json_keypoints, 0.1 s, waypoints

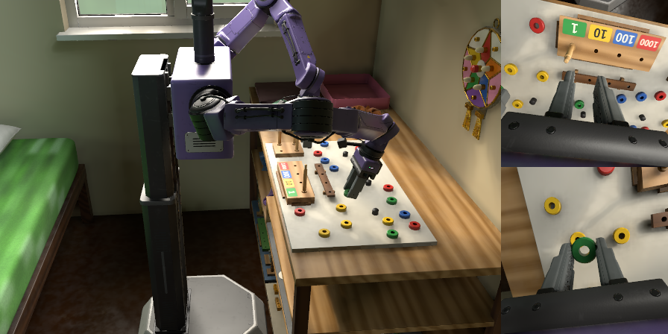R 476 -206 130, -33 -1 -94, -3 100 0, 32. L 364 -29 211, 0 0 -100, -3 100 0, 28. Base. Camera 101 -1481 920, 5 88 -48, 100 -6 0
{"right": {"points": [515.6, -204.4, 243.3, 476.6, -232.2, 130.2, 474.8, -179.9, 130.1]}, "left": {"points": [364.1, -28.7, 330.5, 363.5, -5.4, 210.4, 364.8, -53.1, 210.6]}, "base": [0.0, 0.0, 0.000]}

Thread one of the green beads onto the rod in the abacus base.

{"right": {"points": [448.8, -116.0, 281.2, 409.0, -138.8, 168.3, 407.9, -96.3, 168.1]}, "left": {"points": [371.3, 80.7, 354.6, 370.1, 105.2, 234.8, 371.4, 57.5, 234.5]}}
